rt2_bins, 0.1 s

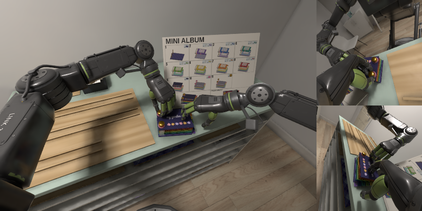R 440 -97 850, 7 26 -96, 18 95 27, 67, tips 15 6 124, 23 88 125, 6 88 125, -10 40 66, -21 39 59. L 463 37 865, -1 -2 -100, 69 72 -2, 12, tips 17 -34 123, 23 -63 125, 4 -59 124, -12 -58 122, -28 -60 109. Base. Head 6 46. Camera 99 8 1268, 69 7 -72, 10 -100 0

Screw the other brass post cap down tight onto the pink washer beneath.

0 128 128 128 128 128 128 116 128 128 128 128 128 128 128 128 128 128 128 128 128 128 128 128 128 128 128 128 106 255 127 129 129 128 129 127 128 128 128 128 128 128 128 128 128 128 128 128 128 128
